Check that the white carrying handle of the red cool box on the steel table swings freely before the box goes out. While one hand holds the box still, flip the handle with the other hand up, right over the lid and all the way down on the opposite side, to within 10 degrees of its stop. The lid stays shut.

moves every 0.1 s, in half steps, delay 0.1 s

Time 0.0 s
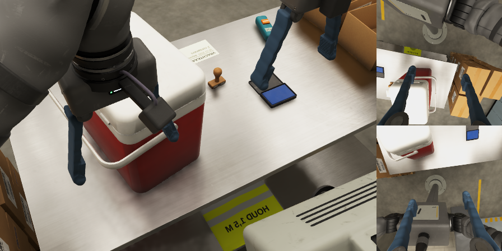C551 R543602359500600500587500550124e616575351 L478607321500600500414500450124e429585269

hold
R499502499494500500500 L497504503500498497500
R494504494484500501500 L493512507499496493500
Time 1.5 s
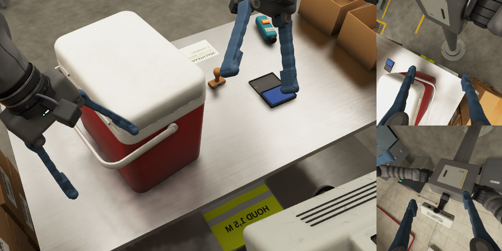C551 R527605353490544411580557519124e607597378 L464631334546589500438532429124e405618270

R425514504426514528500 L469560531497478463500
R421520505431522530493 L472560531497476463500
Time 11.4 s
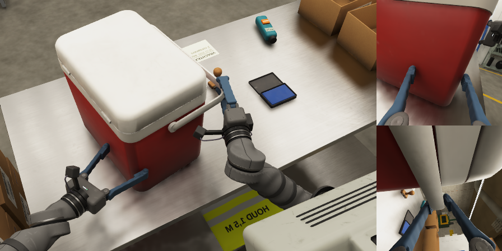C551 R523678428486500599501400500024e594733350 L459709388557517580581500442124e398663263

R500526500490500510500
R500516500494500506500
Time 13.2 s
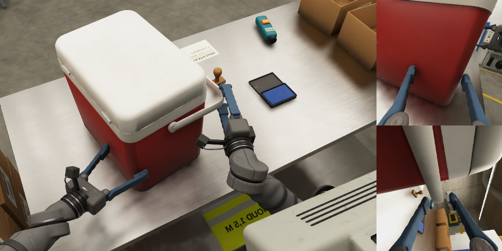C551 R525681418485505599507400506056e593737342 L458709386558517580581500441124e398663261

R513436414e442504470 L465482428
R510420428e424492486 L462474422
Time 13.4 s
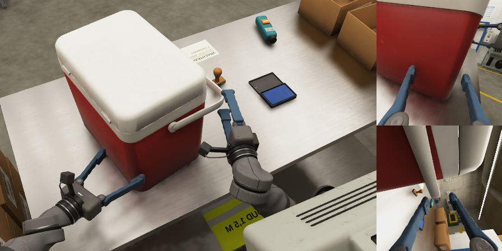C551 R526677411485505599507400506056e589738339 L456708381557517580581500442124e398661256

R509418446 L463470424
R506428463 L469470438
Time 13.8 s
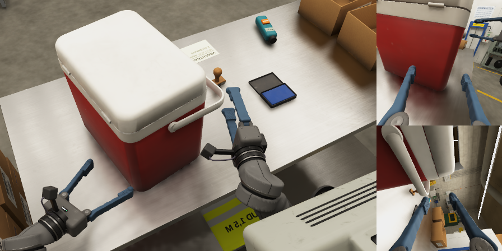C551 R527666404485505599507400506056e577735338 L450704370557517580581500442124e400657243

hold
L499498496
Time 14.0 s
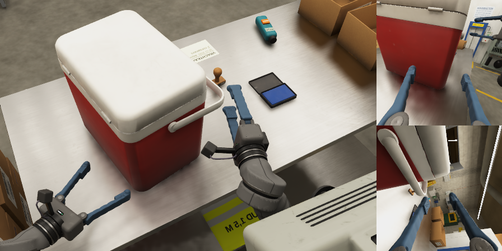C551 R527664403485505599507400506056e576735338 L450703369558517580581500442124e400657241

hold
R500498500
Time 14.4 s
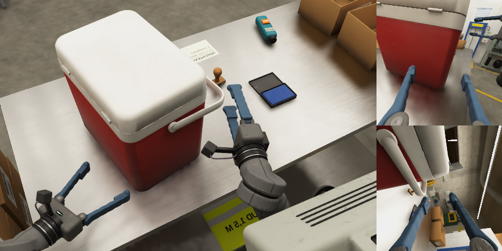C551 R527664403486505599507400506056e575734338 L450703368558517580581500441124e400657241

hold
hold
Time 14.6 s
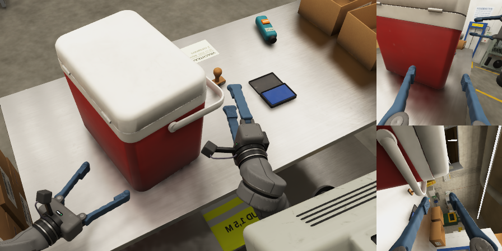C551 R527664403486505599507400506056e575734338 L450703368558517580581500441124e400657241

hold
hold
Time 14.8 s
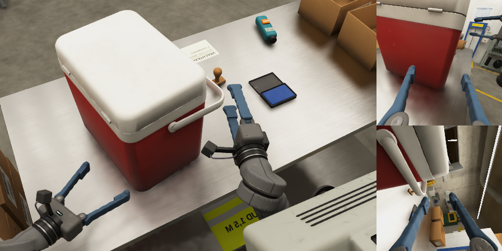C551 R527664403486505599507400506056e575734338 L450703368558517580581500441124e400657241

hold
hold
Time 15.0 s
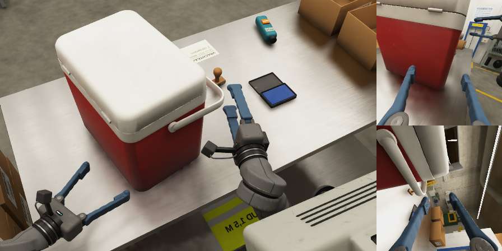C551 R527664403486505599507400506056e575734338 L450703368558517580581500441124e400657241

done
